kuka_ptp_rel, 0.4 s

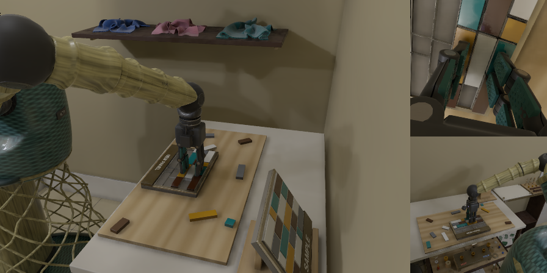R joints 121 34 51 113 -72 -62 -15, 670 -112 53, 0 0 -100, 99 -17 -1, 36. Torso joints 588. Base. Camera 835 -987 617, -12 88 -46, 99 13 -2

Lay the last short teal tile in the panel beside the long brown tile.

PTP_REL {A1 0.66, A2 -0.53, A3 1.47, A4 -0.38, A5 1.46, A6 -1.47, A7 -2.89}
